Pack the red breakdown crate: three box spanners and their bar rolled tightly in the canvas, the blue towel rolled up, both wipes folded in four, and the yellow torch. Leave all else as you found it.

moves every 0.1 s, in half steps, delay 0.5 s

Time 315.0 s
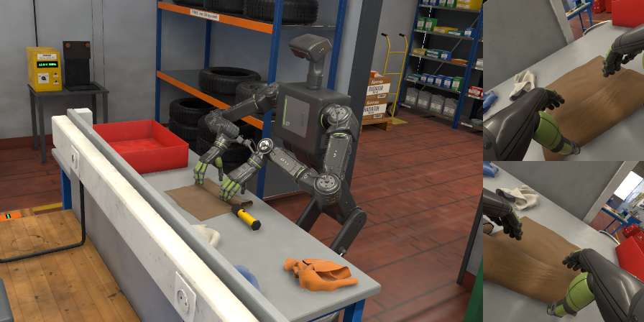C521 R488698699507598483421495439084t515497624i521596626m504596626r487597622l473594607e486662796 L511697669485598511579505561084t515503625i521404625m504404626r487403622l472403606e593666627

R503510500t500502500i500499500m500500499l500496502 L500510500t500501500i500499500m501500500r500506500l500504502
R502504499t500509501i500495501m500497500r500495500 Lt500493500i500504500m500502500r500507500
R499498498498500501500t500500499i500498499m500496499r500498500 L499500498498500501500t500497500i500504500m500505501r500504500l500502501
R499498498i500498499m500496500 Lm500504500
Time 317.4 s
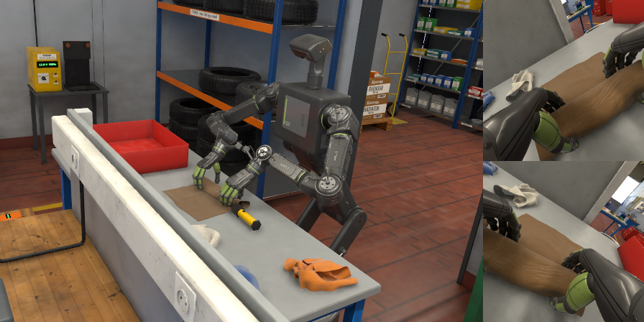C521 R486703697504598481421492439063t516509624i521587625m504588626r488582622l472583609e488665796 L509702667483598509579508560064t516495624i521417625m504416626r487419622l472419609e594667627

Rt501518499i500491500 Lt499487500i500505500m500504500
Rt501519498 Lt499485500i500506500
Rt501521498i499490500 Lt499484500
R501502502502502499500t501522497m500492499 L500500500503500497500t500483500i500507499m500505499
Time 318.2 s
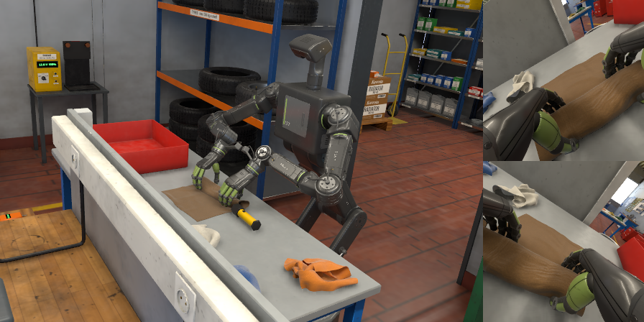C521 R485703697504598481421491439063t515509624i521586625m504588625r488581622l472583609e488665796 L508702666482598508579509560065t516497624i521418626m504417626r487420622l472421609e594667627

R501496502513500484500t500511499i499491500r500497500l500497500 L498494501513500484500t500480498i500512499m500509499r500505499l500503500e483486495
R501498502511500486500t500510499i499492500m500492500r500496500l500497500e490484482 L500496500511500486500m500509499r500506500l500504500
R499498498511500486500t500510498i500491499m500492499r500496500l500496500 L500496500510500487500t500485498i500512499m500509499r500507500l500506500
R499496498511500486500t500511498i500491499m500492499r500496500l500496500 L500496500510500487500t500485497i500512498m500509499r500506500l500506500
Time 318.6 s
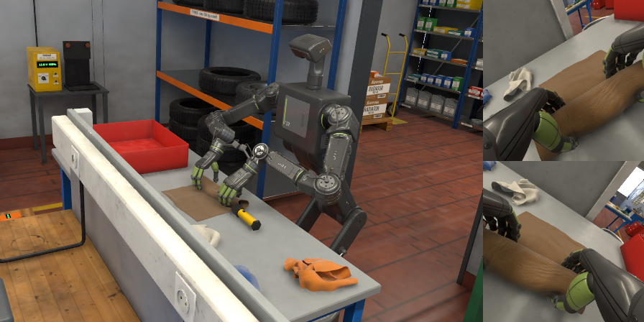C521 R485702696509598485421498439058t516513624i521586625m504588625r488581622l472583609e487664794 L508701666488598513579502561061t517493625i521418625m504417625r487420622l472421609e592666627

R499496498510500487500t500511498i500491499m500492499r500496500l500496500 L499496498510500487500t500487497i500512498m500509499r500506500l500507500
R497494497508500488500t500511498i500492500m500493500r500496500l500496500 L497496497510500487500t501485496i499512498m500509499r500506500l500506500
R497494497508500488500t501512497i500492499m500493499r500496500l501496500 L497496497510500487500t500489498i499509499l500505500
R496494498511500488500t501513497i500491499m500492499r500496500l501496500 L497498497510500487500t500494499i500505499r500505500l500504500
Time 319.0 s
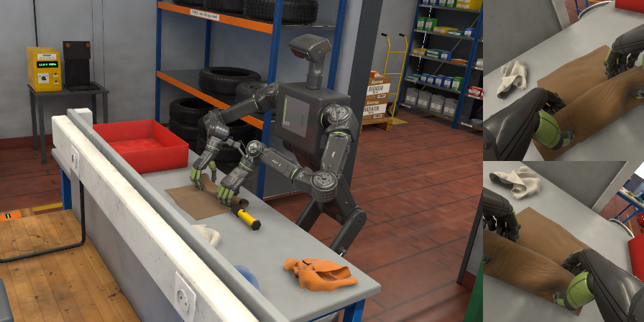C521 R484701696522597495422515440043t516522624i521580625m504581625r488578622l472579609e484661790 L508700666501597523578485560039t516478624i521425625m504424625r487426622l472424609e589663626

R496494498511500488500t501515496i499490498m500492498r500496500l500497500 L497496497508500488500t499502501i500502500m500504500r500505500l500505500
R497496497508500488500t501510497i499493499m500493499l500497500 L496494498508500488500t499506502i500500501r500505500l500505500
R499498498508500488500t500503500i500496500r500496500l500496500 L496494498507500489500t499506502m500501501
R499496498508500491500t499496502i500500501m500498501r500496500l500496500 L496496498508500491500t500505502m500501501r500503500l501503500
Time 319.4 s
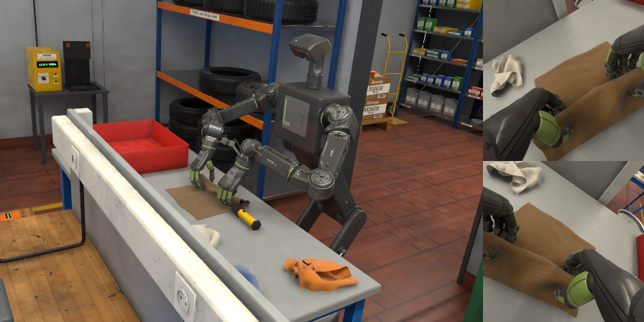C521 R484700696532595502424527441032t515528623i521573625m504576625r488573622l472574609e483659786 L507699665511595530576473559020t517468622i521435624m504432624r487434622l472432609e586662626

R497496497508500491500t499493503i500502501 L497496497508500491500t500503501
R496496498508500491500r500497500l500497500 L499496498508502491500m500502500r500503500l500502500
R496496498507500489500t500496501i500501500m500499500r500497500l500497500 L497496500508500491500l500502500
R497496497507500489500t500497501 L496496498507500489500t500501500
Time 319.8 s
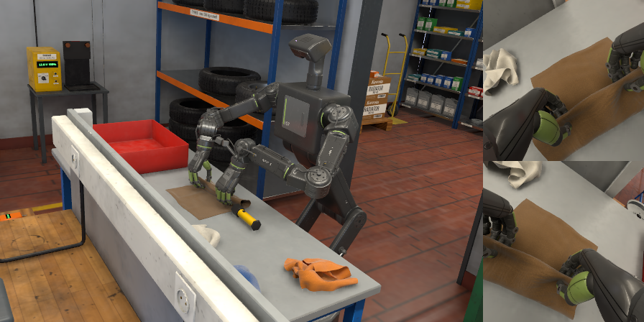C521 R483700695541591509427539444012t517540620i521565624m504569624r488569622l472570610e482657781 L506699665520591537573461556015t516468622i521438624m504437624r487439622l472438609e583661627

R497496497508500491500t500497501 L497496497507500489500
R499496498505500493500 L499496498506500492500
Ri500501500
R501498502t500499500 Li500500501
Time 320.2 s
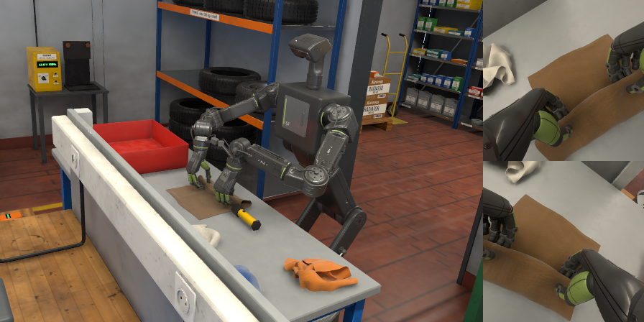C521 R482699695548587515430548446019t515533623i521567625m504567625r488564622l472566610e482656777 L506698664526587542570453553018t515471624i521438625m504438625r487442622l472440609e580660628

L501498502t500502501i500494501m500493501r500492500l500493500
Rt500499500 Lt500506501i500490501m500489501r501488500l500488500
Rt500492501i500504501m499505501r500509500l501509500 Lm500490500
Lt500504500r500491500l500491500
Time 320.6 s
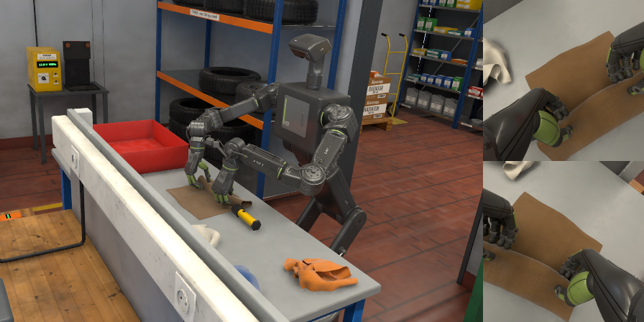C521 R482699694553583519433554449021t515530624i521567625m504567625r488563622l472564610e482655774 L505698664532583547567446551019t515472624i521438625m504439625r487443622l473442609e578659629

Rr500508500l500509500 Lr500494500l500494500
Rt500497500
hold
Rr500501500 L502498499
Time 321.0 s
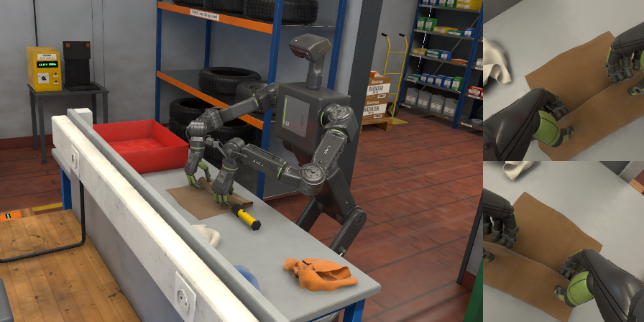C521 R482699694553583519433554448023t515529624i521568625m504567625r488563622l472565610e482655773 L505698664532582547567445551029t515475625i521431626m504431626r488435622l472433609e577659629

L500498497
L498500494
L498500494
L498500494
L501498492
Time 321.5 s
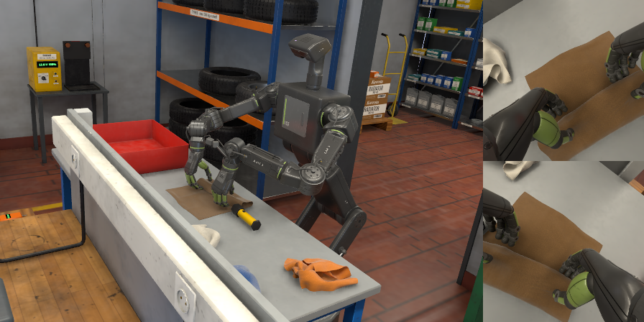C521 R482699694553583519433554449035t515522625i521571626m504572626r488572622l472575610e482655773 L505698664532582547567445551035t515478624i521428626m504428625r488427622l472426609e577659629

L502498490
L506500488
L508500488
L510500487
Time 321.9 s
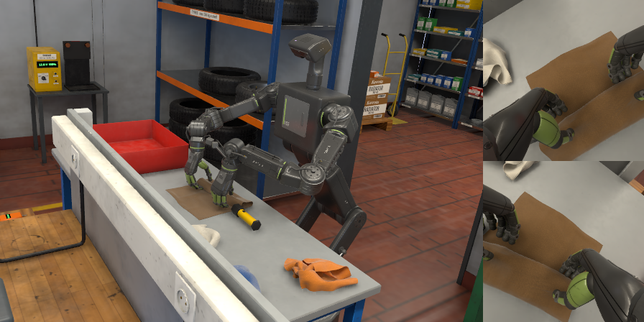C521 R482699694553583519433554449035t515522625i521571626m504572626r488573622l472575610e482655773 L504698663532582547567445551035t515478624i521428626m504428625r488427622l472426609e577659629

L511498486
L513498484
L512498483
L512498483
